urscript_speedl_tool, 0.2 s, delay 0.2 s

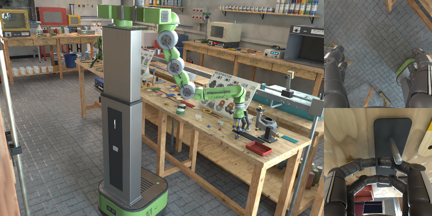R 535 728 1509, 18 95 -25, 81 0 58, 0, tips 18 -9 130, 18 6 130, -18 5 129, -18 -6 130. L -505 546 2267, -17 95 26, 97 21 -11, 126, tips 18 74 147, 18 -74 147, -18 -74 147, -18 74 147. Base. Camera 1574, 2 37 93, 100 -5 0

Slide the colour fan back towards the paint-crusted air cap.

speedl(in_tool([0.111, -0.038, -0.038, 0.00, 0.00, 0.00]), a=5) # right
rq_move(255) # right
set_thumb([0.000, 0.000, 0.000]) # right
set_index([0.000, 0.000, 0.000]) # right
set_middle([0.000, 0.000, 0.000]) # right
set_ring([0.000, 0.000, 0.000]) # right
speedl(in_tool([0.000, -0.002, 0.001, 0.00, 0.00, 0.00]), a=5) # left
rq_move(0) # left
set_thumb([0.000, 0.000, 0.000]) # left
set_index([0.000, 0.000, 0.000]) # left
set_middle([0.000, 0.000, 0.000]) # left
set_ring([0.000, 0.000, 0.000]) # left
set_base([0.000, 0.000, 0.00])
